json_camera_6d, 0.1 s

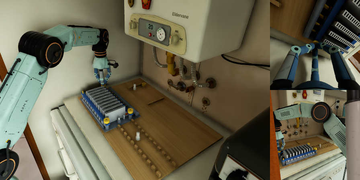R -177 -45 1016, -1 86 50, -84 27 -48, 5, tips 0 -9 146, 9 6 146, -9 6 146. Base. Camera 580, 1 -85 -53
{"arm": {"position": [-0.177, -0.045, 1.016], "rotation": [0.547, 0.424, -0.722, -0.837, 0.271, -0.476], "gripper": 0.005, "thumb": [0.000, -0.009, 0.146], "index": [0.009, 0.006, 0.146], "middle": [-0.009, 0.006, 0.146]}, "base": [0.000, 0.000, 0.000]}

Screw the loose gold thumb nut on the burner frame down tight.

{"arm": {"position": [-0.177, -0.039, 1.019], "rotation": [0.132, 0.493, -0.860, -0.991, 0.056, -0.120], "gripper": 0.005, "thumb": [0.000, -0.011, 0.147], "index": [0.009, 0.006, 0.146], "middle": [-0.010, 0.006, 0.146]}, "base": [0.000, 0.000, 0.000]}
